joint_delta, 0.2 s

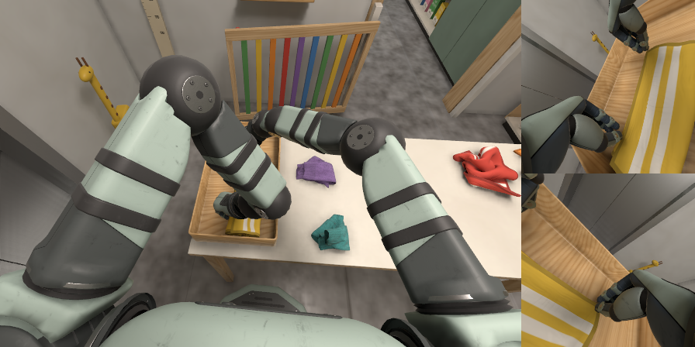R joints 94 -9 47 54 17 -29 -82, 543 116 64, -2 -6 -100, 15 99 -6, 0, tips 13 32 105, 17 43 106, 3 42 105, -11 43 102. L joints 115 -15 42 117 66 -4 95, 372 108 67, -3 -6 -100, -42 -91 6, 3, tips 13 -29 104, 18 -43 106, 4 -46 105, -10 -43 102. Torso joints 747. Base. Head 5 58. Camera 124 6 686, 52 5 -85, 9 -100 0

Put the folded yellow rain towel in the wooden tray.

R482493491480492499495500t500505498i500496498m500498499r500500500 L480492486486495512501497t500496500i500501500m500504500r500501500 B500500500
